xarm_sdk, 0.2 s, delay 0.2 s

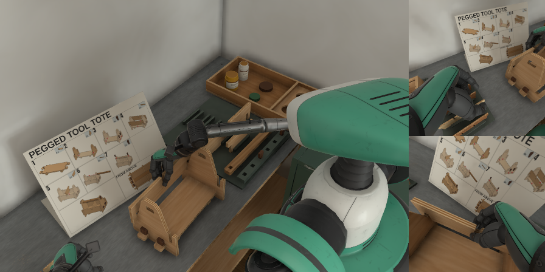R 530 3 120, -13 31 -94, 99 9 -11, 6, tips 14 36 125, 22 57 123, 3 58 123, -12 68 122, -28 71 109. L 439 336 194, -9 -49 -86, -98 17 0, 20, tips 15 -22 124, 15 -71 125, 6 -44 74, -10 -40 66, -21 -39 60. Base. Camera -96 566 1131, 45 -55 -70, -77 -63 0
right.set_servo_cartesian([530.5, 3.1, 119.7, -173.2, -18.4, 92.9])
right.set_gripper_position(52)
right.move_thumb(14.4, 36.5, 125.3)
right.move_index(21.8, 56.9, 123.1)
right.move_middle(3.3, 57.7, 122.5)
right.move_ring(-12.3, 68.5, 121.8)
right.move_little(-28.0, 71.2, 109.4)
left.set_servo_cartesian([439.0, 335.9, 193.6, 179.9, -30.2, -100.0])
left.set_gripper_position(180)
left.move_thumb(15.4, -22.2, 124.0)
left.move_index(15.2, -71.4, 125.1)
left.move_middle(6.3, -43.7, 74.3)
left.move_ring(-9.8, -40.4, 65.8)
left.move_little(-21.4, -39.1, 59.7)
base.move(0.0, 0.0, 0.0)

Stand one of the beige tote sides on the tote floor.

right.set_servo_cartesian([531.0, 3.3, 111.1, -173.4, -18.6, 92.7])
right.set_gripper_position(0)
right.move_thumb(14.4, 53.7, 119.3)
right.move_index(21.0, 48.6, 119.7)
right.move_middle(3.9, 51.5, 119.6)
right.move_ring(-12.4, 68.7, 121.8)
right.move_little(-27.9, 71.1, 109.4)
left.set_servo_cartesian([438.8, 335.7, 193.5, 179.9, -30.2, -100.0])
left.set_gripper_position(176)
left.move_thumb(15.7, -21.8, 124.0)
left.move_index(15.1, -71.0, 125.0)
left.move_middle(6.1, -43.0, 74.0)
left.move_ring(-9.8, -40.5, 65.7)
left.move_little(-20.8, -39.4, 58.7)
